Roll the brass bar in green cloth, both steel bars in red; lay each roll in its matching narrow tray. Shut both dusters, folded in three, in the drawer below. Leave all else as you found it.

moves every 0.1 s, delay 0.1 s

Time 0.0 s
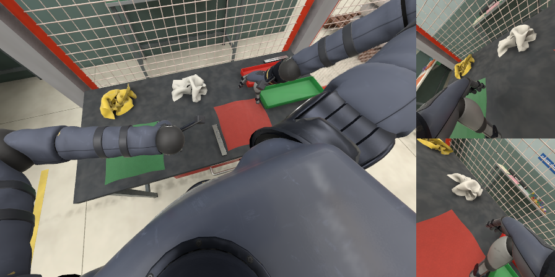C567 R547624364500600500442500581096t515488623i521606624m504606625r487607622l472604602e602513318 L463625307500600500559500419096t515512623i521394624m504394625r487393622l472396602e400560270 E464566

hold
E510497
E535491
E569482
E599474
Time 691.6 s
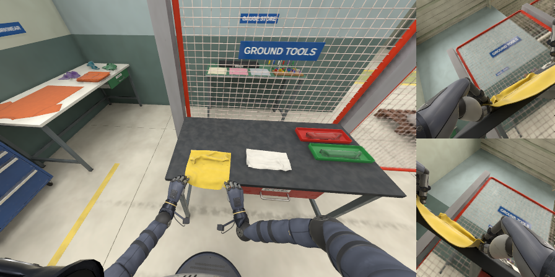C546 R524674337482545587491411544000t516541625i522553626m504548626r487547622l473549609e587615270 L469674344528548583485588455000t515460625i522451625m505453625r488453621l472451609e425632231 E505545

R501483502494500499500 L500484498496500501500
R501481501494500499500 L500481498496500501500
R500482501495500499500e516485506 L500481499496500502500
R500482502495500499500 L500482499496500502500m500509494
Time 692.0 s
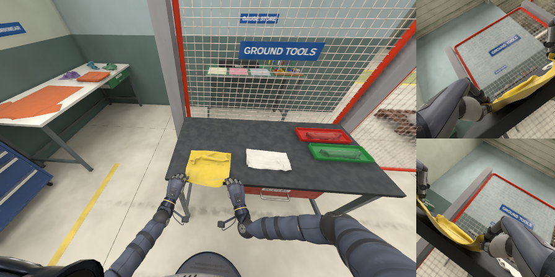C546 R524668338483552584490414551000t516543625i521554627m508549626r487547622l473549609e593611271 L469668343527552581484585450000t515459625i522451625m505453625r488453621l472451609e423631227 E505545

R500482502496499499500 L499482499496500501500
R501484501497499500500 L500484499497500501500
R501487500497500500500 L500487500498500501500
R501491500 L500491499m502509495
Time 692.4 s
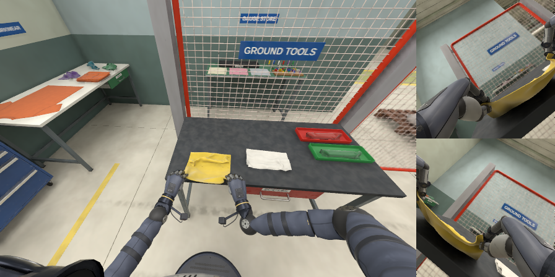C546 R525660338483558580489418557000t516543625i521554627m508549626r487547622l473549609e600605273 L469660343526558577481582445000t514459624i522451625m503454625r488453621l472451609e422630222 E505545

hold
L500500500
hold
hold
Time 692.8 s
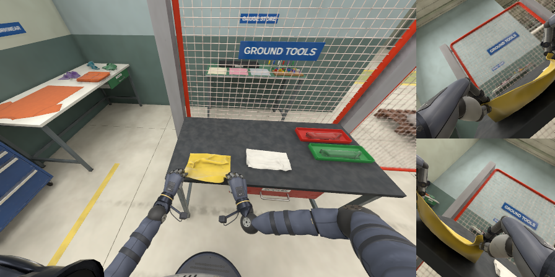C546 R525658338484559579489419557000t516543625i521554627m508549626r487547622l473549609e600604273 L469658343526558577481581445000t514459624i522451625m504454625r488453621l472451609e422630222 E505545

hold
hold
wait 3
R500493504499500499500 L500493503499500500500
R501485508498500499500 L501485507498500500500
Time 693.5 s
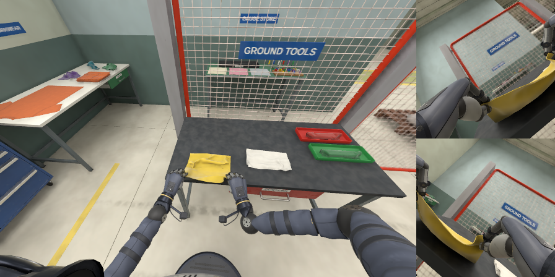C546 R525657339484559579488419558000t516543625i521554627m508549626r487547622l473549609e601604274 L469657343526559576481581444000t514459624i522451625m504454625r488453621l472451609e422630222 E505545

R502478510498500500500e509486507 L501478510498500500500
R502475511498500500500e510484507 L501475511498500501500
R502474512497500499500e510483506 L501474511498500501500
R503474512e510483505 L501473511498500501500
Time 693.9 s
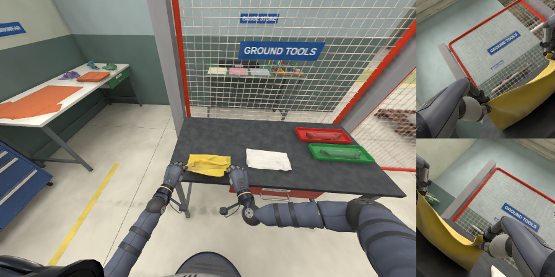C546 R525648343484561577488421560000t516543625i521554627m508549626r487547622l473549609e604599276 L469648347526561575481579442000t514458624i522451625m504454625r488453621l472451609e424631223 E505545

R502473511498500500500e509484505 L501473511498500501500
R503473510497500500500e509483505 L501473510497500501500
R503473511497500499500 L501473511497500501500
R503473512496500499500 L502473511497500501500
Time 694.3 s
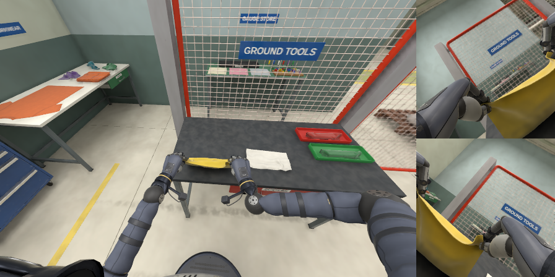C546 R527636348485565575487424563000t516543625i521554627m508549626r487547622l473549609e608591278 L470637352525565572479576439000t514458624i522451625m504453625r488453621l472451609e427632227 E505545

R502473511496500499500 L502472511496499501500
R503473511496500499500e507480506 L503473511496500501500
R503473511496500499500e506478507 L503473511496500501500e498500525
R503472510496500499500e506479505 L502473510496500502500e489497529
